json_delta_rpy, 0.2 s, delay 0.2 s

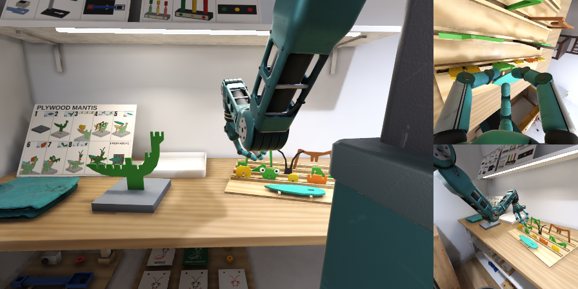R 525 -96 865, -20 -59 -78, -63 -54 56, 26, tips 0 -21 152, 18 10 152, -18 11 152. Base. Camera -142 180 1073, 95 -18 -24, -19 -98 0

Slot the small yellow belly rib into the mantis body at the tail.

{"arm": {"position": {"x": -13.4, "y": -26.0, "z": -14.0}, "rotation": {"roll": -2.3, "pitch": -0.3, "yaw": -2.6}}}
